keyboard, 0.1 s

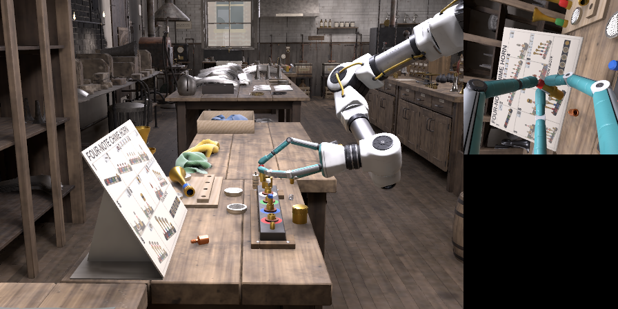R 76 306 1234, -96 16 23, 9 95 -31, 10, tips 0 -11 198, 11 7 199, -9 5 199. Base. Camera 471, 0 22 98, 100 1 0

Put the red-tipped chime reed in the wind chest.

> d5 f15 s7 i5 q1 j1 x10
